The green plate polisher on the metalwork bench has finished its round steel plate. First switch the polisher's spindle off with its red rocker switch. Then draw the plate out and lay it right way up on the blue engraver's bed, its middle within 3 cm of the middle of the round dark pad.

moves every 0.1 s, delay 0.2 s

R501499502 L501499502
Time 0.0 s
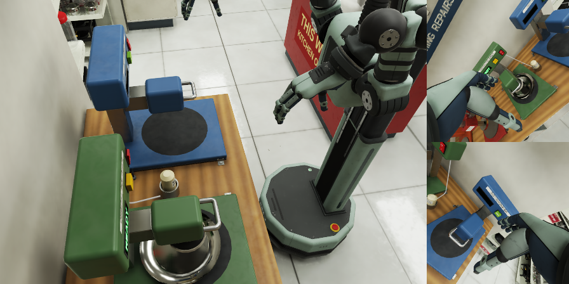C550 R498624476499600500401499484080t513490603i518589604m503590605r489590602e579594517 L550619370500600500599500515081t513510603i518411604m503411605r489410602e613587420

hold
R501500501 Li501500500r500509501
Lm501500500r500536496
Li502500500m502500500r502554473
Lr502544457
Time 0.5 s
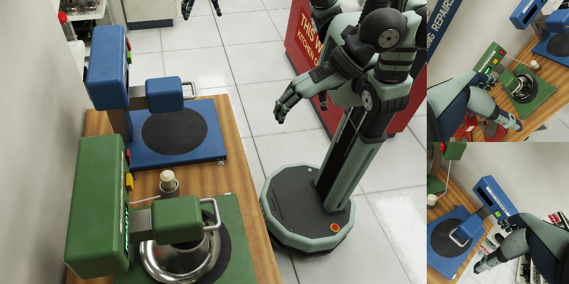C550 R498624476500600500401500484080t513490603i518589604m503590605r489590602e579594517 L550619370500600500599500515081t513510603i518411604m504411605r489424603e613587420

L502499501r502520462
hold
Lr500501494
Lr500499496
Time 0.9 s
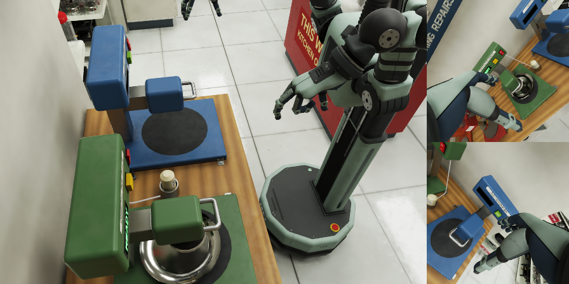C550 R498624476500600500401500484080t513490603i518589604m503590605r489590602e579594517 L551619370500600500599500515081t513511603i520411604m505411605r491467560e613587420

L496502502501498501500
L490505503503495503500
L483509505506492505500
R501500502 L477511506508489507500
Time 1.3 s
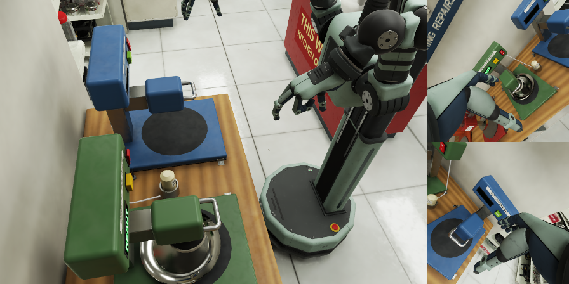C550 R498624476500600500401500484080t513490603i518589604m503590605r489590602e579594517 L548620371498600503598501519081t513511603i520411604m505411605r491466556e612587421

L474513506508487508500
L472515506509487509500
L472515506510486509500
L472515506509486509500
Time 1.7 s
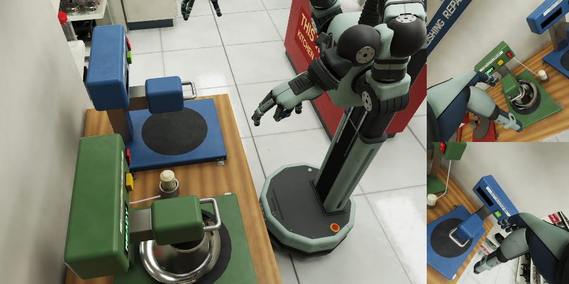C550 R498624476500600500401500484080t513490603i518589604m503590605r489590602e579594517 L536626373485598515593509537081t513511603i520411604m505411605r491466556e607589425

L471515507509486509500
L471515507510486509500
L472515507510486509500
L472516507509486509500
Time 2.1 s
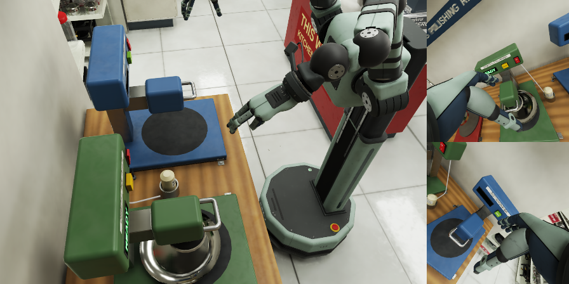C550 R498624476500600500401500484080t513490603i518589604m503590605r489590602e579594517 L522633376469592524581512557081t513511603i520411604m505411605r491466556e601591429

L472516507509486509500
L471516507510486509500
L471516507510486509500e480512510
L471515507509486509500e479514511
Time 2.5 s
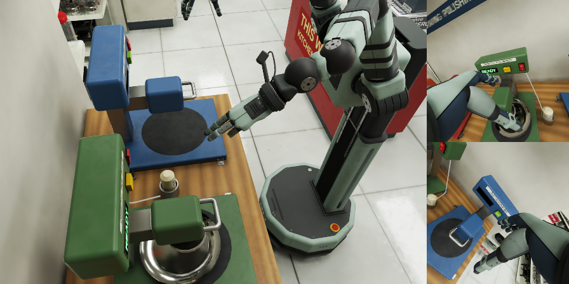C550 R498624476500600500401500484080t513490603i518589604m503590605r489590602e579594517 L509640379452582529565512575081t513511603i520411604m505411605r491466556e595594433

L471516507509486509500e484511507
L471516508510486509500e488508501
L472516507510486509500e490506496
L471516507510486509500e489507493
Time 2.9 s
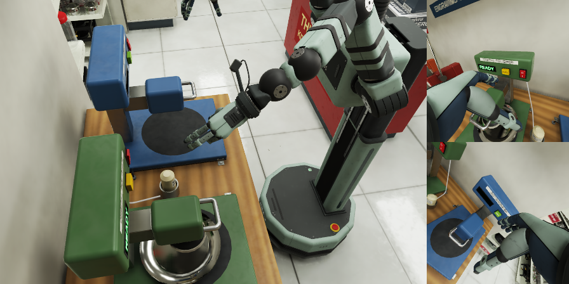C550 R498624476500600500401500484080t513490603i518589604m503590605r489590602e579594517 L495647382436571529547506588081t513511603i520411604m505411605r491466556e588599436

L471516507509486509500e486509491
L472516507509486509500e484511490
L474515507509487508500e483512490
L477513507508489507500e482514493
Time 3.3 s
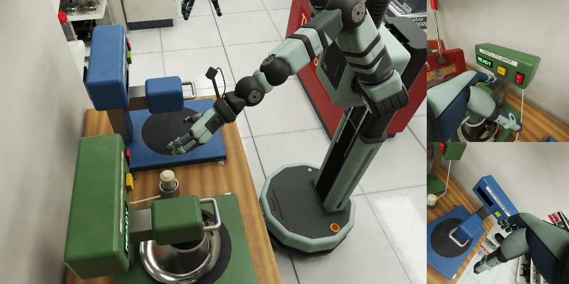C550 R498624476500600500401500484080t513490603i518589604m503590605r489590602e579594517 L481654384421557524527497596081t513511603i520411604m505411605r491466556e583602432

L482509506505491506500e484514497
L487507505504493505500e487513497
L493504503503496503500e491509497
L499501501501498501500e495505498
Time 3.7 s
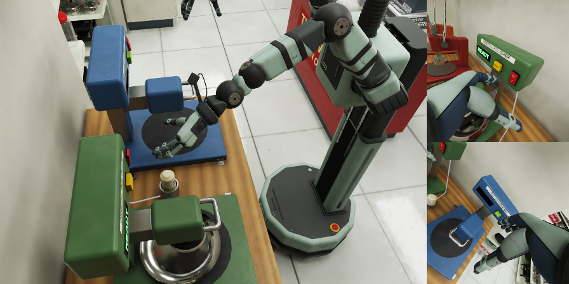C550 R498624476500600500401500484080t513490603i518589604m503590605r489590602e579594517 L472658386414548517513489598081t513511603i520411604m505411605r491466556e577607430

L501499500
hold
hold
hold
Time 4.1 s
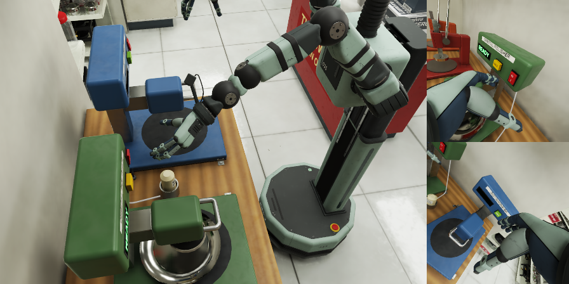C550 R498624476500600500401500484080t513490603i518589604m503590605r489590602e579594517 L471659386413547516512488599081t513511603i520411604m505411605r491466556e576607430

hold
L502499501
hold
L502498501
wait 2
L493499500
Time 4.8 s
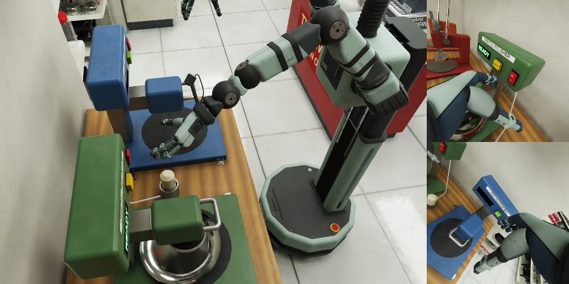C550 R498624476500600500401500484080t513490603i518589604m503590605r489590602e579594517 L471659387413547516512488599081t513511603i520411604m505411605r491466556e577607430

L484498498500501500500
L479498497500502500500
L479499498
L483499498
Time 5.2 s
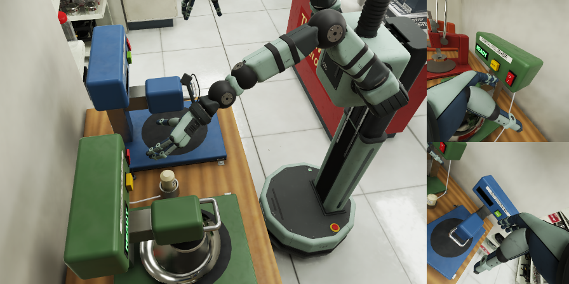C550 R498624476500600500401500484080t513490603i518589604m503590605r489590602e579594517 L466658386413547517513488598081t513511603i520411604m505411605r491466556e573611427

L488498499
L492497500
L494498500
hold
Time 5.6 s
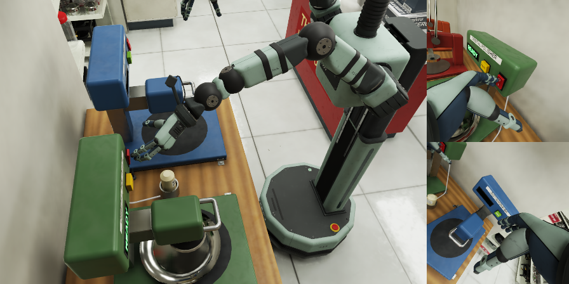C550 R498624476500600500401500484080t513490603i518589604m503590605r489590602e579594517 L459658385414547518513488598081t513511603i520411604m505411605r491466556e569616425

L497500500500501500500
Li503499500
hold
R500500500 L498501501t500498501i503503501m500502500
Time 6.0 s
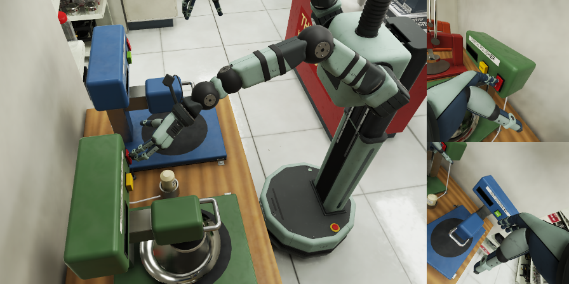C550 R498624476499600500401499484080t513490603i518589604m503590605r489590602e579594517 L458658385414547517513488598081t513511603i517412604m505411605r491466556e568617425

L505501501t500495501i503507501m500505500
L515500503t500492501i502510501m500508500
L527499505t500490501i500511500m500510500
L537498506501500500500t500490500i500510499m500511500
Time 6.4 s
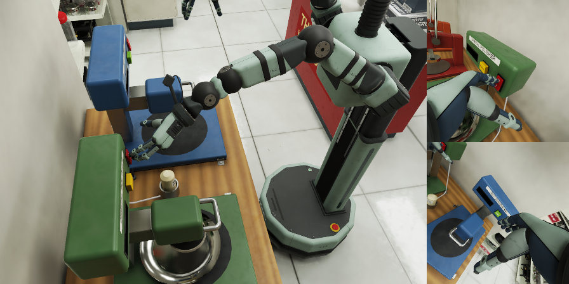C550 R498624476500600500401500484080t513490603i518589604m503590605r489590602e579594517 L459658385414547517513488598079t513507604i520417606m505414605r491466556e570614426

L545500506502499500500t500489500i500503500m500511500e522477512
L549504504503497500500t500496500i500503500m500505500e523479513
L549509500506494499500t500496500i500503500m500504500e523481508
L546515495509492498500t500497500i500503500m500501500r500500499e520485501
